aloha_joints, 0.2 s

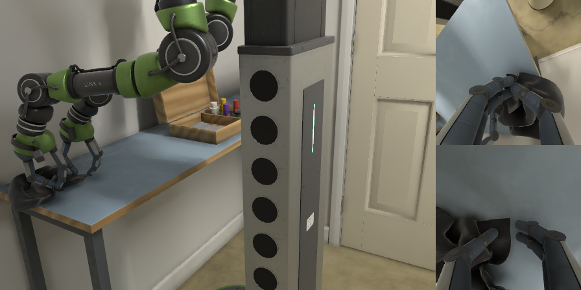R joints -53 16 60 -19 -40 -149, 414 183 24, -2 -1 -100, -84 -55 2, 28, tips 0 -26 145, 12 19 146, -12 19 146. L joints 23 -18 102 -8 -61 -141, 351 310 52, -4 -31 -95, 55 79 -28, 0, tips 0 12 145, 12 1 146, -12 1 146. Torso joints 780. Base. Camera -485 834 443, 53 -78 -33, -83 -55 -4
[0.400, -0.307, 1.789, -0.143, -1.064, -2.466, 0.00, 0.000, 0.012, 0.145, 0.012, 0.001, 0.146, -0.012, 0.001, 0.146, -0.923, 0.271, 1.049, -0.334, -0.695, -2.609, 0.23, 0.000, -0.026, 0.145, 0.012, 0.019, 0.146, -0.012, 0.019, 0.146, 0.780, 0.000, 0.000, 0.000]

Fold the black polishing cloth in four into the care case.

[0.400, -0.307, 1.789, -0.142, -1.064, -2.466, 0.00, 0.000, -0.008, 0.135, 0.012, 0.016, 0.138, -0.012, 0.017, 0.138, -0.917, 0.322, 0.971, -0.362, -0.662, -2.572, 0.15, 0.000, -0.018, 0.144, 0.012, 0.015, 0.145, -0.012, 0.016, 0.145, 0.780, 0.000, 0.000, 0.000]
